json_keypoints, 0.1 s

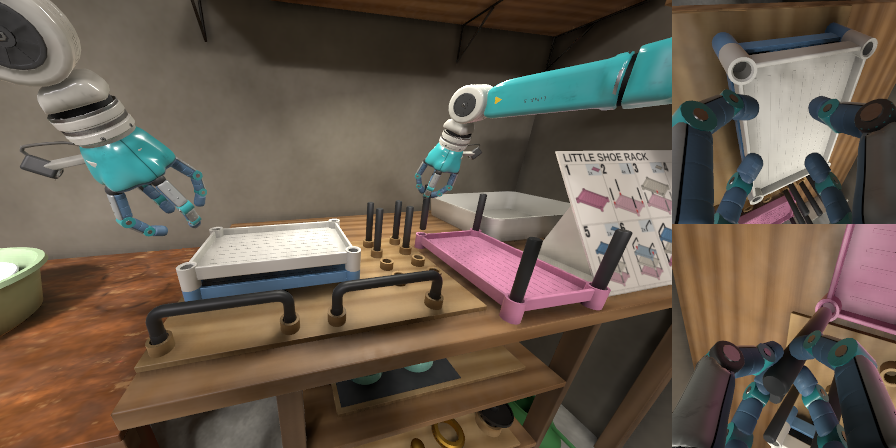R 626 -471 161, 43 -1 -90, -62 73 -30, 13, tips 0 -10 122, 15 0 123, 0 17 123, -12 0 122. L 553 71 180, 43 -26 -87, 76 62 18, 50, tips 0 32 123, 32 0 123, 0 -32 123, -32 0 123. Base. Head -21 20. Camera 164 -33 280, 88 -34 -34, -36 -93 0
{"right": {"points": [574.8, -470.1, 269.9, 636.2, -483.4, 166.3, 615.7, -459.2, 156.3], "thumb": [0.0, -10.1, 122.5], "index": [14.8, 0.0, 122.9], "middle": [0.0, 16.6, 123.2], "ring": [-12.0, 0.0, 121.8]}, "left": {"points": [502.2, 103.0, 283.9, 579.9, 93.4, 186.5, 526.4, 49.6, 173.5], "thumb": [0.0, 31.7, 122.9], "index": [31.9, 0.0, 123.2], "middle": [0.0, -32.0, 122.8], "ring": [-31.8, 0.0, 123.0]}, "base": [0.0, 0.0, 0.000], "head": [-0.367, 0.343]}

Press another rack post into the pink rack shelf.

{"right": {"points": [576.7, -471.5, 265.8, 632.8, -479.7, 159.5, 620.1, -464.8, 153.7], "thumb": [0.0, 2.1, 115.4], "index": [-7.2, 1.0, 108.9], "middle": [2.0, -6.5, 109.2], "ring": [3.0, 2.0, 112.8]}, "left": {"points": [502.0, 103.0, 284.0, 579.8, 93.5, 186.6, 526.2, 49.6, 173.6], "thumb": [0.0, 32.2, 122.9], "index": [31.5, 0.0, 122.4], "middle": [0.0, -32.1, 122.7], "ring": [-32.4, 0.0, 123.1]}, "head": [-0.365, 0.343]}
